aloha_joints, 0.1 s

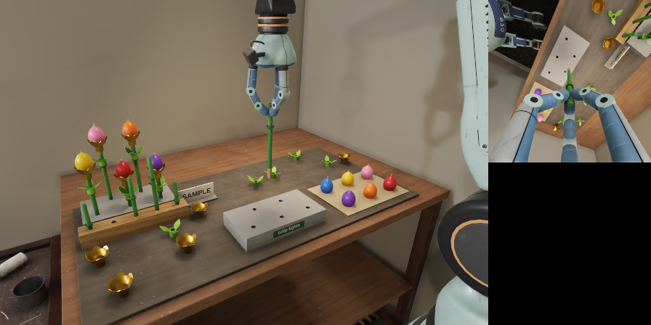R joints 20 0 97 4 74 1, 387 -133 286, 1 1 -100, 93 -37 1, 4, tips 0 -9 145, 9 5 146, -9 5 146. Torso joints 239. Base. Camera 31 407 452, 57 -71 -41, -79 -62 -2
[0.356, 0.003, 1.691, 0.069, 1.286, 0.012, 0.03, 0.000, -0.009, 0.145, 0.009, 0.005, 0.146, -0.009, 0.005, 0.146, 0.239, 0.000, 0.000, 0.000]

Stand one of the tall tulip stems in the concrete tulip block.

[0.428, 0.016, 1.734, 0.069, 1.236, -0.054, 0.00, 0.000, -0.001, 0.141, -0.004, -0.001, 0.138, 0.004, -0.002, 0.138, 0.239, 0.000, 0.000, 0.000]
